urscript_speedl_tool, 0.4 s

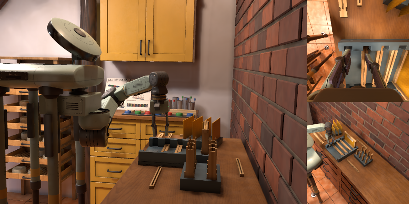R 40 318 1460, 6 100 -2, 98 -6 -17, 40. Base. Camera 411, 0 12 99, 100 -2 0

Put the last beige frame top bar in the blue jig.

speedl(in_tool([0.257, -0.052, 0.029, 0.22, -0.01, 0.00]), a=5)
rq_move(170)
set_base([0.000, 0.000, 0.000])
